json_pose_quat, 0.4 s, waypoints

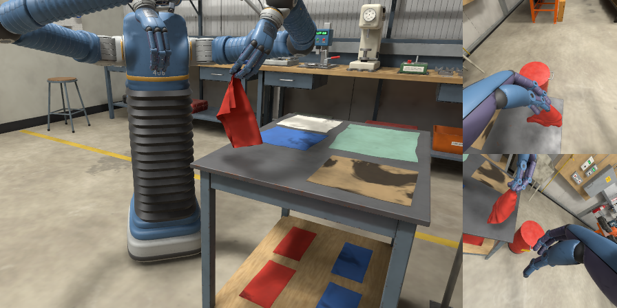R 769 -32 1063, -5 -1 -100, 96 26 -5, 42, tips 15 13 144, 23 70 142, 6 70 142, -11 70 137. L 869 171 1056, -33 -48 -81, -94 18 28, 0, tips 14 -39 144, 23 -46 142, 6 -50 143, -11 -42 137. Camera 1753 -78 1141, -91 25 -34, 26 97 2
{"right": {"position": [0.769, -0.032, 1.063], "rotation": [0.015, -0.608, -0.793, 0.021], "gripper": 0.042, "thumb": [0.015, 0.013, 0.144], "index": [0.023, 0.070, 0.142], "middle": [0.006, 0.070, 0.142], "ring": [-0.011, 0.070, 0.137]}, "left": {"position": [0.869, 0.171, 1.056], "rotation": [0.298, 0.637, -0.707, 0.070], "gripper": 0.000, "thumb": [0.014, -0.039, 0.144], "index": [0.023, -0.046, 0.142], "middle": [0.006, -0.050, 0.143], "ring": [-0.011, -0.042, 0.137]}}

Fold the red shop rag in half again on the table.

{"right": {"position": [0.770, -0.032, 1.062], "rotation": [0.016, -0.610, -0.792, 0.022], "thumb": [0.015, 0.014, 0.144], "index": [0.023, 0.069, 0.142], "middle": [0.006, 0.069, 0.142]}, "left": {"position": [0.909, 0.122, 1.052], "rotation": [0.296, 0.624, -0.720, 0.064], "thumb": [0.016, -0.054, 0.142], "index": [0.021, -0.039, 0.139], "middle": [0.006, -0.044, 0.140]}}
